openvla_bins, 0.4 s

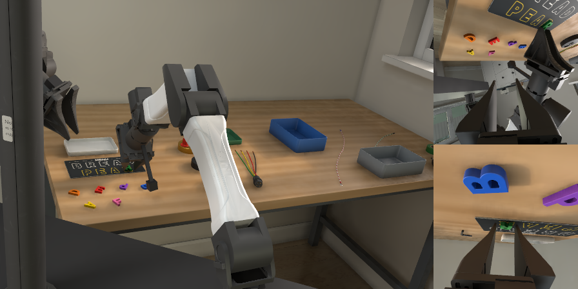R -232 60 1256, -41 34 85, -89 6 -45, 28. L -354 -28 1137, 69 72 7, 41 -48 77, 30. Camera 601, 13 -91 -40

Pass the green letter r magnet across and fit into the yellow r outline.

138 96 102 128 128 128 96 128 128 128 128 128 128 100
